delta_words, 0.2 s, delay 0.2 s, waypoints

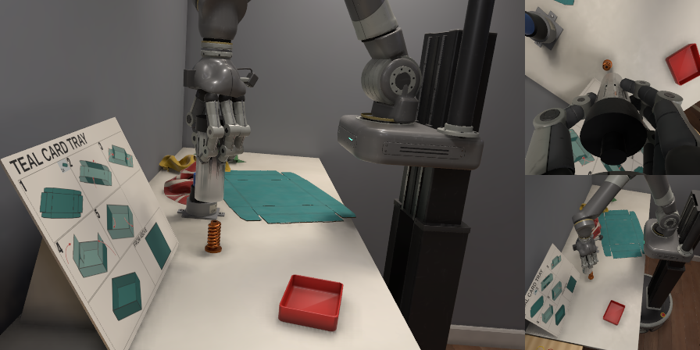R -86 177 903, 0 100 1, 63 0 -78, 51, tips 0 -37 175, 30 21 178, 0 37 178, -30 22 177. Camera 405, 2 24 97, 100 -8 0

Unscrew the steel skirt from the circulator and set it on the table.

R right 13 down 57 near 77 cw 9 close 14t500524493i500488496m500487497r500488496
